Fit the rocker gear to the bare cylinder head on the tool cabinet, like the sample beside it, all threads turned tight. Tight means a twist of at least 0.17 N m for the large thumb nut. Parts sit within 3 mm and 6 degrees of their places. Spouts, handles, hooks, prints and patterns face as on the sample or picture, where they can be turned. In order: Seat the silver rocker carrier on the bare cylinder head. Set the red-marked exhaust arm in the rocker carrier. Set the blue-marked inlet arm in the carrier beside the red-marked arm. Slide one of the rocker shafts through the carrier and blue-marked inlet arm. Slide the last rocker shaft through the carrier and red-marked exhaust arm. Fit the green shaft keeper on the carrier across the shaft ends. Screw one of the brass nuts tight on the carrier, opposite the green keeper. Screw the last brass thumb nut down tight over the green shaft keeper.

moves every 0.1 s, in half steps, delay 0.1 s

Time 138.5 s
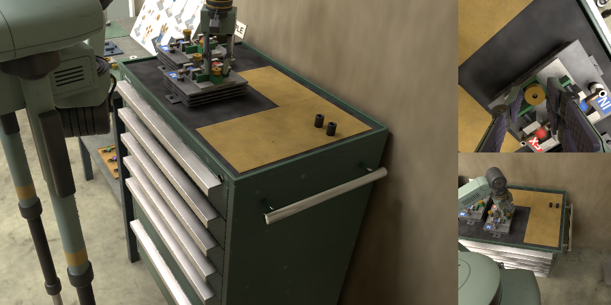C535 R500612512500600500400500501031e416574536

R500500500500394500500e500502502
R500500500500394500500e500504502
R500500500500398500500e498498498
R500500500500396500500e496496498
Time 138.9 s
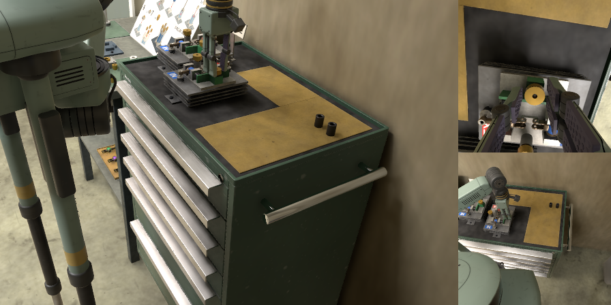C535 R500612512500600500436500423031e416574536

R500498500500396500500e500502502
R500500500500396500500e500504502
R500500500500394500500e498500500
R500500500500398500500e498496498
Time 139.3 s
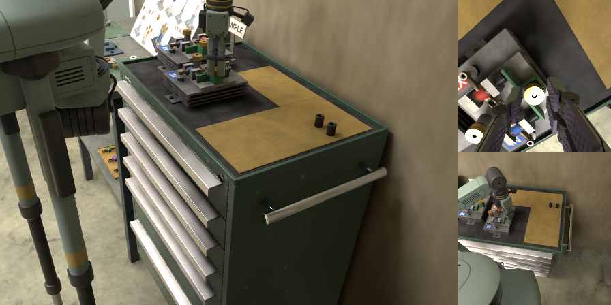C535 R500612512500600500501500400031e416574536

R500500500500404500500e502506504
R500500500500438500500e504510506
hold
hold
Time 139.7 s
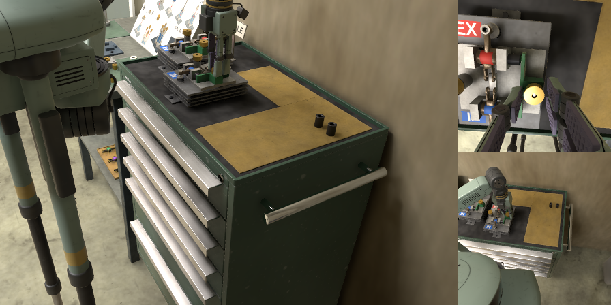C535 R500612512500600500561500421031e416575536

R500500500
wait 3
R500502500
hold
hold
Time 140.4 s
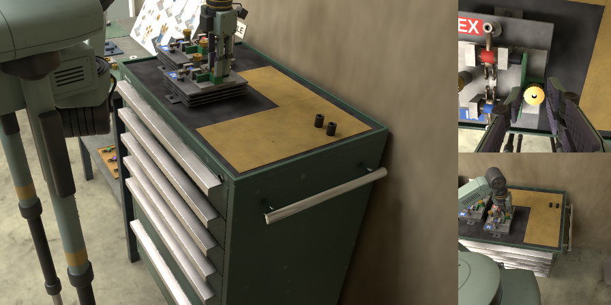C535 R500612512500600500562500421031e416575536

hold
R500500500500506500484
R500500500500518500500
R500500500500552500500
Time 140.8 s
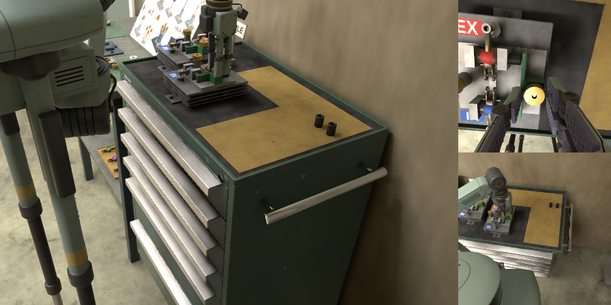C535 R500612512500600500559500419030e417576536

R500500500500586500500
R502500500500602500500e521536519
R502500500500606500500e510518510
R500500500500606500500e504508504
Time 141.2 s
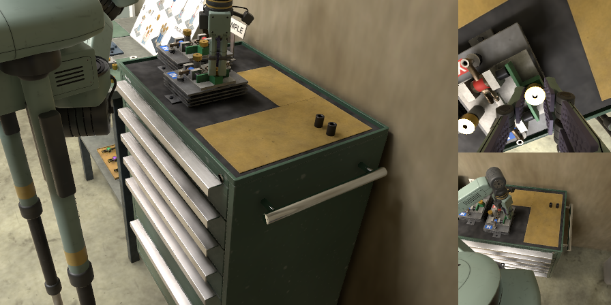C535 R500612512500600500489500401023e421583541

R500500500500606500500e498498500
R500500500500604500500e502504502
R500500500500606500500e504508504
R500500500500604500500e500500500
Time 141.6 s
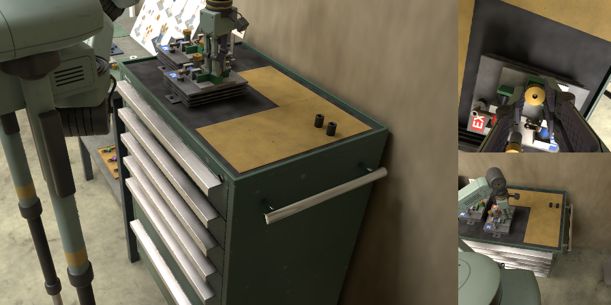C535 R500612512500600500428500430024e421583541

R500500500500604500500e496496498
R500500500500606500500e500500500
R500500500500606502500e502500500
R500500500500606502500e500496498
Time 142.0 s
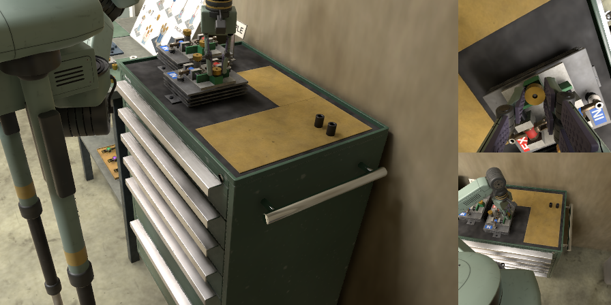C535 R500612512500600500401500512024e421583541

R500500500500604500500e502506502
R500500502500606500500e502508504
R500500500500606500500e500500500
R500500500500606500500e498494498
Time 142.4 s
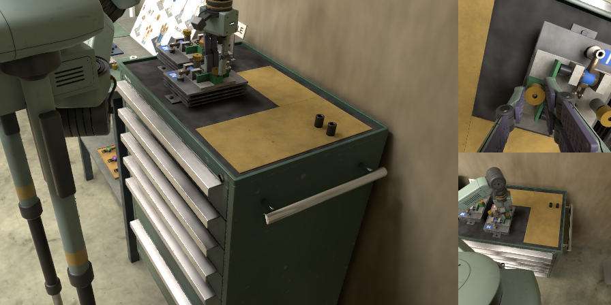C535 R500612512500600500437500578024e421584541

R502500502500608500500e506506504
R500500500500606500500
R500500500500598500500e512518508
R502500502500564500500e498496498
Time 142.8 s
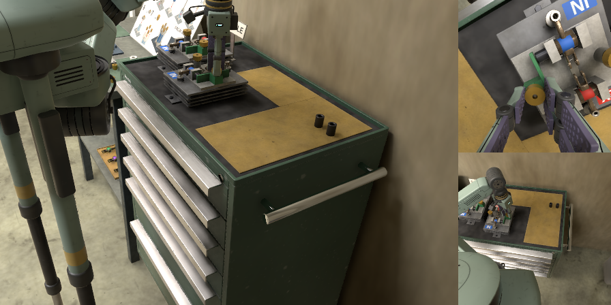C535 R500612512500600500502500600024e423587542

hold
hold
hold
R500500500500508500490
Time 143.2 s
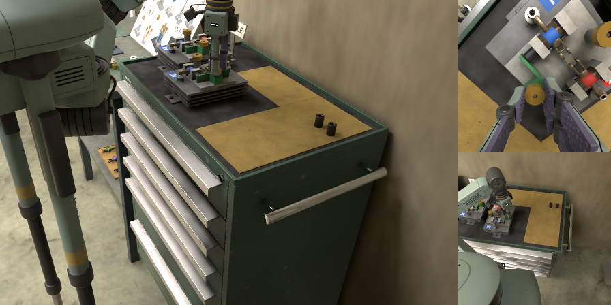C535 R500612512500600500520500598023e422586542

R500500500500516500500
hold
R502500500500506500500
hold
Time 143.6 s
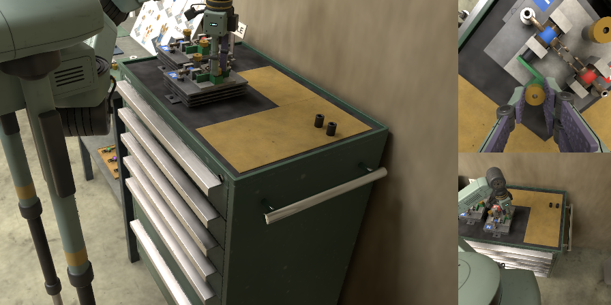C535 R500612512500600500526500597023e423587542

hold
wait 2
R500500500500502498522
hold
hold
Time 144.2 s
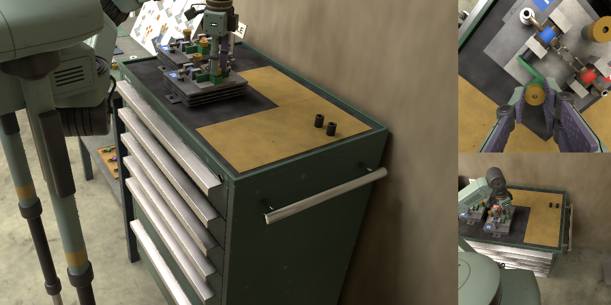C535 R500612512500600500527500596027e423588543

hold
hold
hold
R500492500
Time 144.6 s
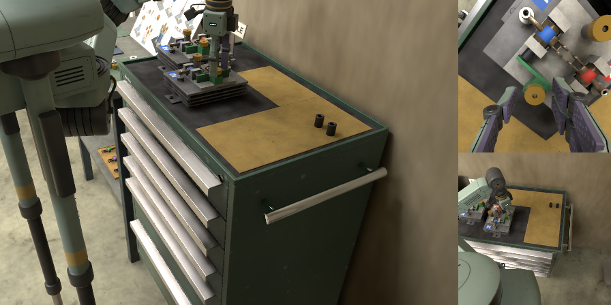C535 R500612512500600500527500596045e423588543

R500480500
R508466488
R523458465
R532460451
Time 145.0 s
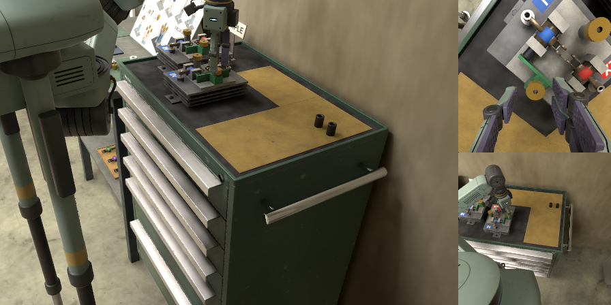C535 R501607510500600499527500596045e427583541

R530470453e539460480
R519482467e525472485
R507492486500500500500
hold
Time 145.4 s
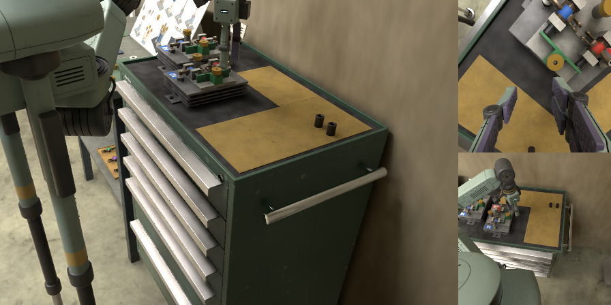C535 R507601501500600500527500596045e433577538

hold
hold
hold
hold
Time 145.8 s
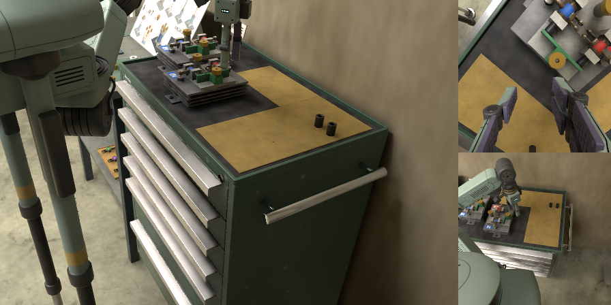C535 R507601501500600500527500596045e433577538

hold
hold
hold
hold
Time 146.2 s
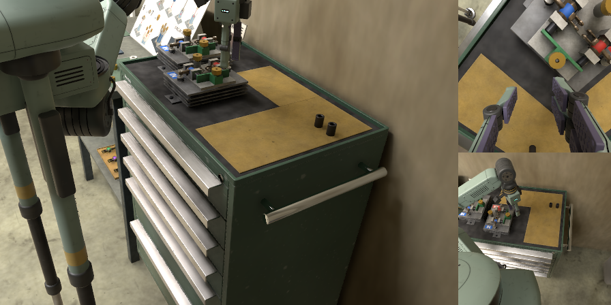C535 R507601501500600500527500596045e433577538

done
